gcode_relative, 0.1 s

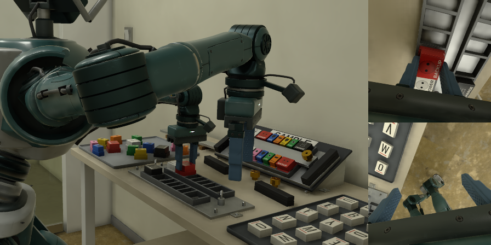R 370 -345 212, 0 0 -100, -52 -86 0, 110. L 410 191 50, -1 2 -100, -94 -33 0, 36. Base. Camera 78 -1062 435, 24 95 -19, 97 -24 3

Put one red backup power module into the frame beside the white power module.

T2 G91 G1 X0.0 Y0.2 Z-3.0 A0.0 B0.0 C0.0 S25.9
